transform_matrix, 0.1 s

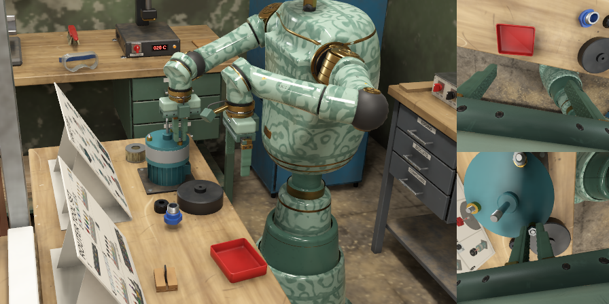R 430 22 165, 0 0 -100, -100 -9 0, 12. L 372 382 263, 0 0 -100, 0 -100 0, 110. Base. Camera 822 1706 979, -27 -85 -45, -96 29 4
right matrix: 0.085 -0.996 0.001 0.430 -0.996 -0.085 0.002 0.022 -0.002 -0.001 -1.000 0.165; gripper: 0.012
left matrix: 1.000 -0.001 -0.004 0.372 -0.001 -1.000 0.004 0.382 -0.004 -0.004 -1.000 0.263; gripper: 0.110
base: 0.000 0.000 0.000

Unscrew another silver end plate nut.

right matrix: 0.086 -0.996 0.001 0.430 -0.996 -0.086 0.001 0.023 -0.001 -0.001 -1.000 0.164; gripper: 0.023
